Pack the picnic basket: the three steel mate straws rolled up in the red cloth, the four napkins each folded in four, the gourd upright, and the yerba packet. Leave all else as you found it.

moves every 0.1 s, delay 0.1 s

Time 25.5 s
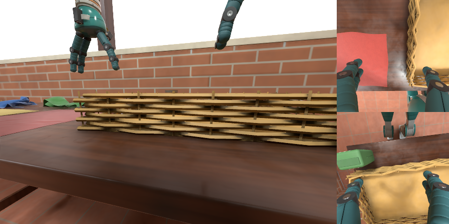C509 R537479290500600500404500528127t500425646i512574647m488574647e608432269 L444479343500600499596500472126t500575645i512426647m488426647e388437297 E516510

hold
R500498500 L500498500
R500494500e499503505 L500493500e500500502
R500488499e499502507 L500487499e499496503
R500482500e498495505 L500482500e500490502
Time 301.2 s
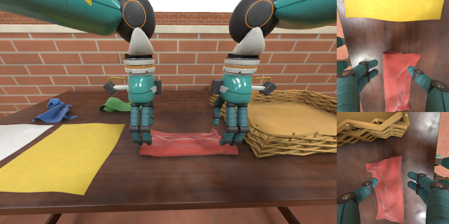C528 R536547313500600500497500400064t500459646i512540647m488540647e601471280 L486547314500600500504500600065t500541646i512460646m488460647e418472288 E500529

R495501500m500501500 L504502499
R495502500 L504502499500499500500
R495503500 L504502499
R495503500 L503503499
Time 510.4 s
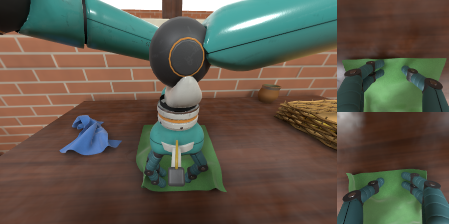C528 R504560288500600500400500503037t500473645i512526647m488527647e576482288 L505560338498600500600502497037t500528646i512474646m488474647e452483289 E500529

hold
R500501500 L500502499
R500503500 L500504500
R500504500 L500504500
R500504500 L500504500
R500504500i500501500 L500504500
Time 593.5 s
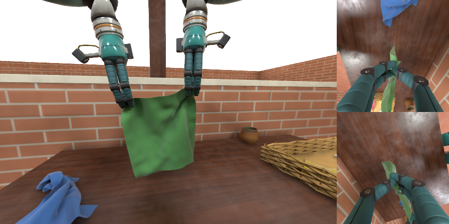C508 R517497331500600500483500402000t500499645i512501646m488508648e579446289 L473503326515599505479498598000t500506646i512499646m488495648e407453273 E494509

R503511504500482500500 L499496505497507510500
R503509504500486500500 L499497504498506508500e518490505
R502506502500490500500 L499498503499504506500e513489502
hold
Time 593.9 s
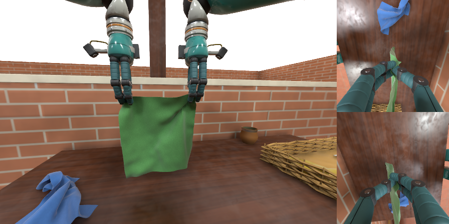C508 R519501332500600500507500400000t500499645i512501646m488508648e580450290 L472501328502600501489500599000t500506646i512499646m488495648e416450277 E494509

R500500500
hold
hold
R500500500500499500500
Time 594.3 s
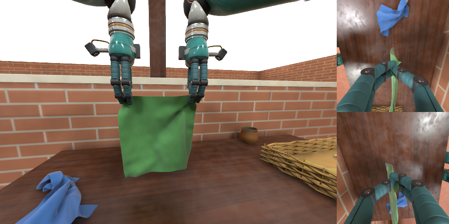C508 R519501332500600500509500400000t500499645i512501646m488508648e581450290 L472501328501600500490500599000t500506646i512499646m488495648e417448277 E494509

E501502
E506518
E513545
E519569
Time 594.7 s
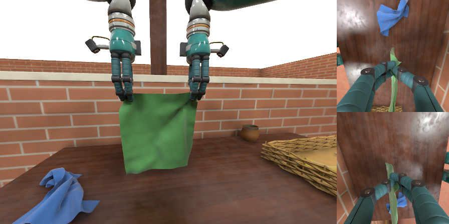C510 R520500332500600500509500400000t500499645i512501646m488508648e581449289 L473500328501600500491500600000t500506646i512499646m488495648e418448278 E495511

E521574
E516557
hold
hold
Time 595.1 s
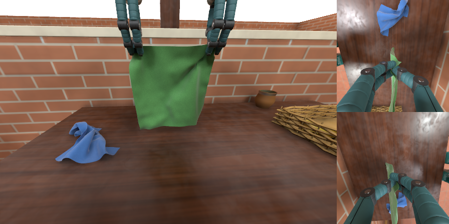C527 R528494331500600500501500400000t500499645i512501646m488508648e586443284 L481494331501600500499500600000t500506646i512499646m488495648e422442285 E500527

hold
hold
hold
hold
R500501505501500500500 L500501505
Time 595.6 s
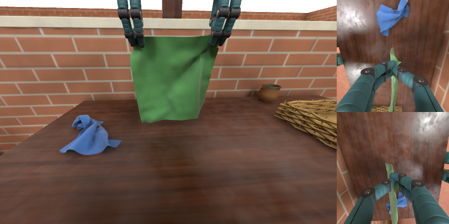C528 R529494331500600500500500400000t500499645i512501646m488508648e586443283 L482494331501600500500500600000t500506646i512499646m488495648e422441285 E500529

R499503511 L500503510
R498507516502500500500 L500507516501500501500
R499511519503500500500 L499510519503500501500
R499514518503500499500e491505504 L499514518
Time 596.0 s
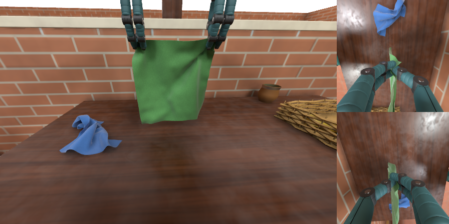C528 R528496336500600502500502400000t500499645i512501646m488508648e584444284 L482496336500600501500499600000t500506646i512499646m488495648e425442286 E500529

R499516515503500499500e493505503 L499517515503500500500
R499519510e498508503 L499520510
R501523505501500500500e501511502 L499522505
R501524500e504511501 L499524501
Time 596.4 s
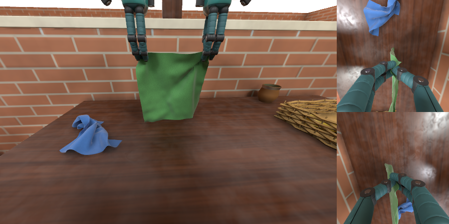C528 R528504342501600505500505400000t500499645i512501646m488508648e581447286 L481504342500600505500495600000t500506646i512499646m488495648e427446288 E500529

R500521496502500501500 L499520497501500500500
R501521490 L499521489501500500500
R501517485501500500500 L500517484
R501516482 L499516482501500500500
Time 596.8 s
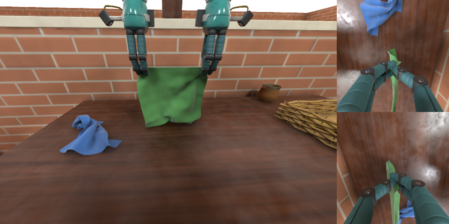C528 R528513339500600507500507400000t500499645i512501646m488508648e584451286 L481513339500600506500494600000t500506646i512499646m488495648e424451288 E500529

R501516482501500500500 L499516482501500500500e487501497
R500516482 L499516482501500500500
R501516482501500500500 L499515482501500500500
R500515482502499500500 L500515482502500500500
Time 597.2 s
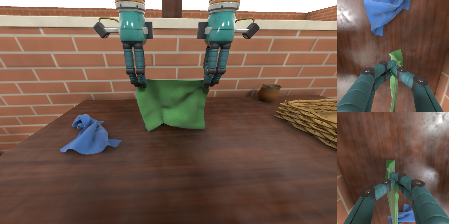C528 R529520331500600508499508400000t500499645i512501646m488508648e590454285 L481520331500600508500492600000t500506646i512499646m488495648e419452287 E500529

R500515482 L499516481
R500516481501500500500e508502496 L500516481501500500500
R501515482502500500500 L500515482502500500500
R501515482502500500500 L499515482
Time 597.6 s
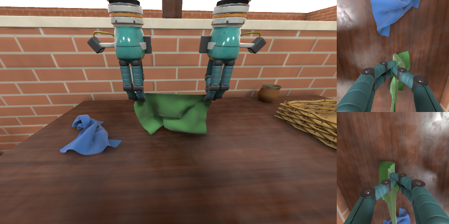C528 R529527323500599511500511401000t500499645i512501646m488508648e594456283 L481527323499599511500489599000t500506646i512499646m488495648e415454286 E500529

R501517481501500500500 L499517482502500500500
R500516482502500500500 L499516482
R500515483502500500500 L499515482502500500500
R501516482502500500500 L500515482502500500500
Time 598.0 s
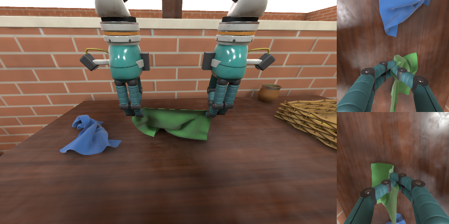C528 R529534315500599514500514401000t500499645i512501646m488508648e597458282 L480534315499599514500486599000t500506646i512499646m488495648e412457285 E500529

R501516482502500500500 L500516482502500500500
R500515482502500500500 L500516482502500500500e498504500
R500516481502499500500 L500515482502500500500
R500516482503499500500 L500515482502500500500
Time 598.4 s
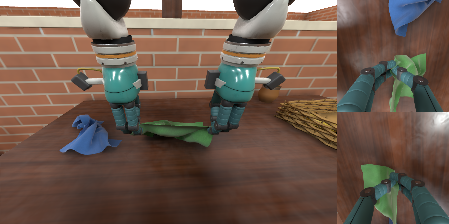C528 R529541307500598518500518402000t500499645i512501646m488508648e599461281 L480541307499599517500483599000t500506646i512499646m488495648e411459285 E500529

R500516482503500500500 L500516482503500500500
R500516481502500500500 L499516481503500500500
R500515482502500500500 L499515481502500500500
R500516482502500500500 L500515482502500500500
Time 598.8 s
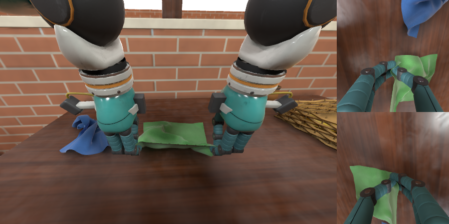C528 R529548299500598522500522402000t500499645i512502646m488508648e600466281 L480548299499598521500479598000t500506646i512499646m488495648e411463285 E500529

R500516482502500500500e497509501 L500516482502500500500
R501516482502500500500e497510501 L500516482502500500500
R500514483502500500500 L500515483502500500500
R500512485 L500512486
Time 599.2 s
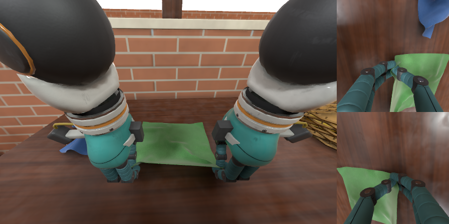C528 R529555291500597525500525403000t500499645i512502646m488508648e599470281 L480555291499597524500476597000t500506646i512499646m488495648e412469286 E500529

R500509490501499500500 L500508490501500500500
R500505495 L500505495
L500502498
hold
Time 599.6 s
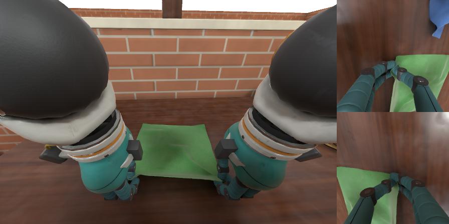C528 R529558287500597526500526403000t500499645i512502646m488508648e598474281 L480558287499597526500474597000t500506646i512499646m488495648e413473286 E500529

hold
R501500500t500510494i500494496m500487494 L499500500t500487493i500508496m500512494
R501500499499500500500t500504497i500498498m500491496 L499500499499500500500t500493496i500503498m500506496
R502500497498500500500t500489500i500510500m500503498 L498500498498501500500t500506499i500490500m500494498
R502500497498500499500t500493501i500505501m500499499 L498500497497501499500t500502500i500494501m500498499
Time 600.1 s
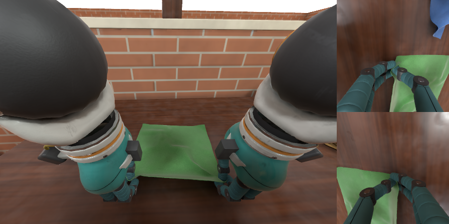C528 R529558287500597525500525403000t500498645i512502646m488508648e599474281 L480558286500597525500475597000t500506646i512498646m488495647e413473286 E500529

R502500498498500499500t500484501i500514501m500508499 L498500497497500499500t500511500i500486501m500489500
R502500498497500500500t500492501i500506501m500503500 L498500498498500500500t500505500i500494500m500495500
R503500498497500500500t500489500i500511500m500510500 L497499498498500500500t500510500i500489500m500489500
R503500498497500500500t500497500i500503500m500504500 L497499498497500500500t500503500i500497500m500496500
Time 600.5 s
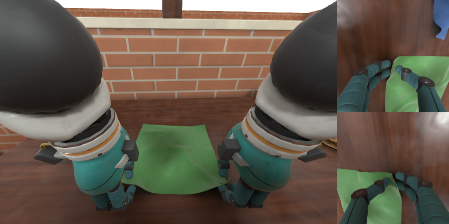C528 R530558285501598521500521402012t500485646i512514647m488513647e599474281 L479558285500598521500479598011t500515645i512486646m488487647e411472285 E500529

R503499498497500500500t500493500i500508500m500509500 L497500498497500500500t500508500i500492500m500492500
R503499498497500500500t500497500i500504500m500504500 L497500498497500500500t500504500i500496500m500496500
R503499498498500500500t500493500i500507500m500507500 L497499498497500500500t500507500i500493500m500493500
R504499499498500500500t500497500i500503500m500503500 L496499499498500500500t500503500i500496500m500496500
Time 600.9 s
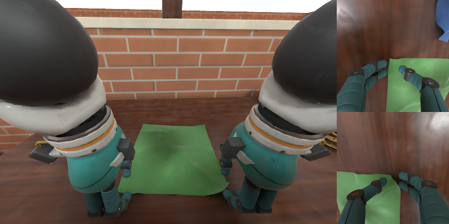C528 R532558284501599517500517401026t500478646i512521647m488520647e601473280 L478558284501599516500484599026t500522646i512479646m488479647e409472285 E500529

R503499499498500500500t500495500i500505500m500505500 L497499499498500500500t500505500i500495500m500495500
R502500499498500500500 L498500499t500503500
hold
hold
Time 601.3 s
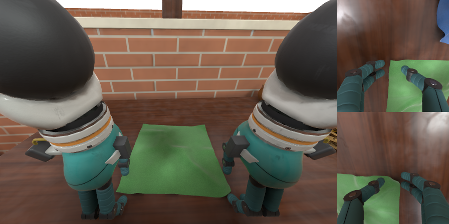C528 R533558284501599514500514401036t500473646i512526647m488525647e602472279 L477558284501599514500486599036t500527646i512474647m488474647e408471284 E500529

hold
R500490501498503501500 L500490501497497500500
R500480502496506501500 L500481503495494500500
R499477503495510501500 L500477508494490500500
R498479504494514501500 L500478512493486500500
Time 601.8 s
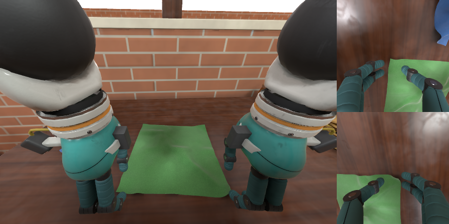C528 R533553284500599511496511401037t500472646i512526647m488526647e603469279 L477553284500599511496489599037t500527646i512474647m488474647e407468284 E500529

R497484504495517501500 L501484518495483499500
R496492503497518501500 L502492523498481499500
R494496503498519501500 L502496528499481500500
R493497503499519501500 L503496532499481500500
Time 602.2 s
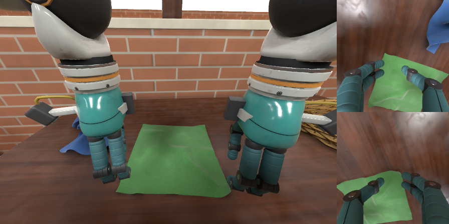C528 R532547286501600504471504404037t500472646i512526647m488526647e603466279 L477547292499600503471497596037t500527646i512474647m488474647e407464284 E500529

R492497503499519501500 L504497535499481499500e509498504
R491498502498519501500 L505498535499481499500
R491499502498519500500 L505498533499481499500
R490500502499519500500 L506499531499481499500
